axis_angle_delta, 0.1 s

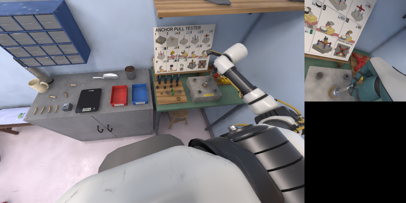R 442 -567 1037, 1 -2 -100, 75 -66 2, 1, tips 15 34 124, 16 54 126, 6 45 62, -10 42 56, -22 42 51. Base. Camera 56 -28 1530, 50 -15 -85, -30 -95 0

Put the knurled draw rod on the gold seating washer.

position: 0.1 0.0 -0.5; rotation: -1.00 -0.06 0.01 1.9; gripper: 0.1; thumb: 0.3 2.0 -0.8; index: 0.4 -2.1 -0.9; middle: 0.0 0.0 0.0; ring: 0.0 0.0 0.0; little: 0.0 0.0 0.0
base: 0.0 0.0 0.0
